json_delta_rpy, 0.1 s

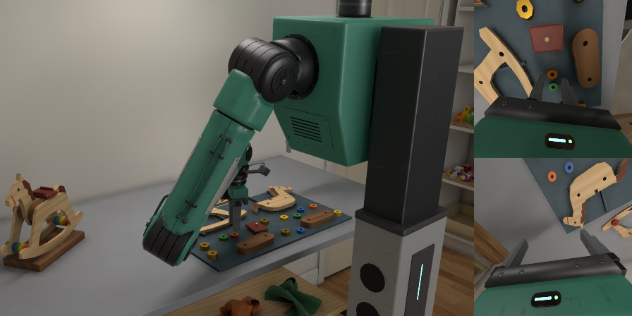R 446 -302 176, 0 1 -100, 36 93 1, 110. L 333 99 56, 0 0 -100, -90 43 0, 34. Base. Camera -683 951 673, 73 -61 -31, -64 -77 2

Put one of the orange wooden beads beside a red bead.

{"left": {"position": {"x": 0.1, "y": -0.3, "z": -6.6}, "rotation": {"roll": 0.0, "pitch": 0.0, "yaw": 1.6}}}
